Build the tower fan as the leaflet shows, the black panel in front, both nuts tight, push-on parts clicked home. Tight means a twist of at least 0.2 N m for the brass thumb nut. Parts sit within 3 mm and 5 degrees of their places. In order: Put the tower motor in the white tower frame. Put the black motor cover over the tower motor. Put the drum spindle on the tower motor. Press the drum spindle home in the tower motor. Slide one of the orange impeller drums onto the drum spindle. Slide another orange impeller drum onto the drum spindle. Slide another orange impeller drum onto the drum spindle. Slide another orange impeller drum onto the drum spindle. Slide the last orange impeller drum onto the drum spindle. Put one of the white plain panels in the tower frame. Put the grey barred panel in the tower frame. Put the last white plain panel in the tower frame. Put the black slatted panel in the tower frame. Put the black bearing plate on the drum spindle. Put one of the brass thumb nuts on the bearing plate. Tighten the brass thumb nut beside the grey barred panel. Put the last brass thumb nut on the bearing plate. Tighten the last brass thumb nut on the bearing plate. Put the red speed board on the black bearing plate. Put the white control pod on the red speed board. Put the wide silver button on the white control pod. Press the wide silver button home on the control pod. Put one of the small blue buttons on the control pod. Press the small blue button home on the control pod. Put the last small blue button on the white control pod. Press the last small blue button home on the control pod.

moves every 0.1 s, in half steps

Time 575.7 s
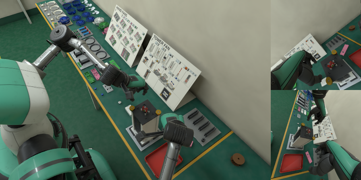C552 R522665325512599493494507600035t515512625i515580625m506543575r490540566l478539559e487651235 L493671375500600500415500447028t515483624i515424625m507456575r490460566l479461560e414625422

R466508557492468490500t500501500i500497500m500500499r500500499l500501500 L435492586502504501500
R466506557492468490500t500503500r500500501 L438492586502504501500
R467506555493466488500t500504500i500495500r500500501 L438492586499506502500
R467506555493466488500t501515497i501485497m500500498r500500498l501500498 L436492588499506502500e401514546
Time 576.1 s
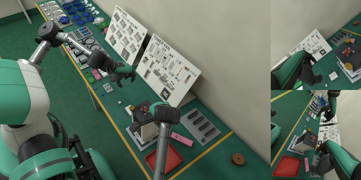C552 R515667337522597492470515594024t515519624i516572625m506543574r490540566l478540559e493653246 L479669394500600500413500450028t515483624i515424625m507456575r490460566l479461560e395628436

R466506557492468490500t500501500i500499500m500500501r500500499l501500500 L436492588
R466506557492468490500i499507501r500500501 L436490585502504501500
R467508555492466490500e520496558 L436492585502506501500
R467506555492466490500e517492559 L438492586
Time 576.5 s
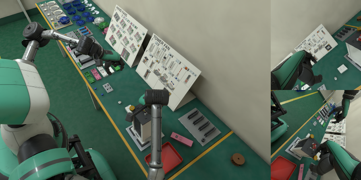C552 R508669349531595493449523583026t515518624i515575626m506543574r490540566l479539559e498653259 L465668412501600500412501453028t515483624i515424625m507456575r490460566l479461560e373633442

R466506557494468491500 L436492588499504502500
R465506558495468490500 L436490588499506502500
R466508557493468488500 L436492585
R474518545494474491500 L436492585502504501500
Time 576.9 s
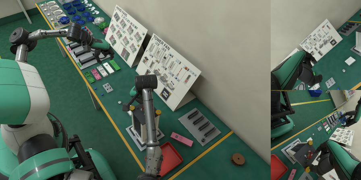C552 R501670362540592496434532568027t515518624i515576626m506543575r490540566l479539559e501653273 L451666431500600500410500456028t515483624i515424625m507456575r490460566l479461560e352640442

R483528530496482495500 L438492586502506501500
R491522513 L439490584500506500500
L439490580500504500500
L447492568500504500500
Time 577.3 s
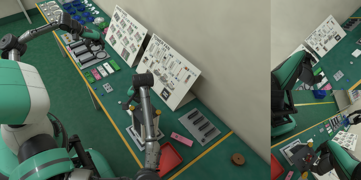C552 R500674364541591497430534564027t515518624i515576626m506543575r490540566l479539559e501654277 L438664448501600500409501460028t515483624i515424625m507456575r490460566l479461560e337645438

L458496554
R500500500 L472496539
L483496527502502501500
L490498512
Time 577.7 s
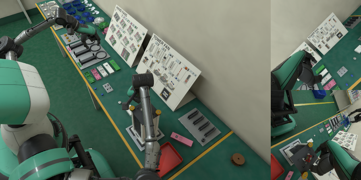C552 R500674364541591497430533564027t515518624i515576626m506543575r490540566l479539559e501654277 L432663456500600500408501461028t515483624i515424625m507456575r490460566l479461560e333647436

hold
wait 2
R500500500
R500504500
R502508501
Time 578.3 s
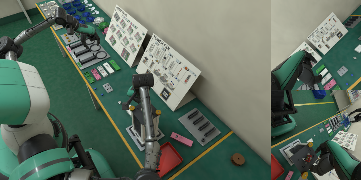C552 R500674364541591497430533564027t515518624i515576626m506543575r490540566l479539559e501654277 L432663456500600501408500461028t515483624i515424625m507456575r490460566l479461560e332647436

R503510499498500499500
R503512499
R502512501
R502510501
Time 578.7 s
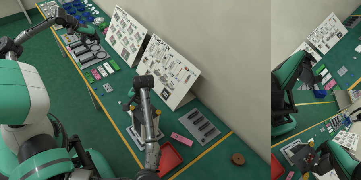C552 R500677364542591497431534563027t515518624i515576626m506543575r490540566l479539559e501655277 L432663456500600501408500461028t515483624i515424625m507456575r490460566l479461560e332647436

R503510499
R503510499
R503510499
R504510498
